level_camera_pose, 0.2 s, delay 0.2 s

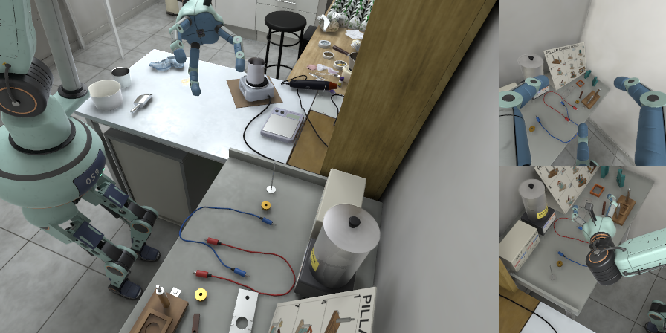R -72 305 517, 16 40 -90, -98 17 -10, 107, tips 0 -64 147, 52 30 147, -52 30 147. Base. Camera 745, 3 74 67, 100 -4 0
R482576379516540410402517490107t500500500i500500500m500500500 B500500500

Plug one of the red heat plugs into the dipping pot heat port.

R480592375499558419402515513077t500512500i484490500m516490500
